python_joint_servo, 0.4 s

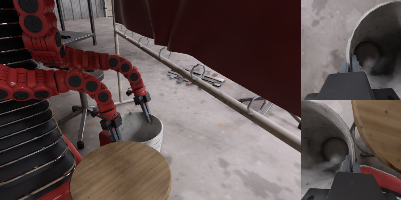R joints -49 11 -17 13 -42 -27 54, 317 311 398, 27 9 -96, 28 -96 -1, 4. L joints 55 -1 30 23 73 -24 -38, 250 531 398, 36 10 -93, 28 -96 1, 6. Torso joints 400. Camera 894 -14 978, -66 57 -48, 65 76 0
right.servo_j([-0.862, 0.190, -0.305, 0.234, -0.726, -0.472, 0.938])
right.gripper.move(0.004)
left.servo_j([0.962, -0.016, 0.520, 0.409, 1.277, -0.417, -0.658])
left.gripper.move(0.006)
torso.move(0.400)

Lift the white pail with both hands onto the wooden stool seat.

right.servo_j([-0.854, 0.187, -0.323, 0.243, -0.757, -0.482, 0.903])
right.gripper.move(0.000)
left.servo_j([0.984, -0.015, 0.533, 0.421, 1.294, -0.422, -0.642])
left.gripper.move(0.000)
torso.move(0.434)
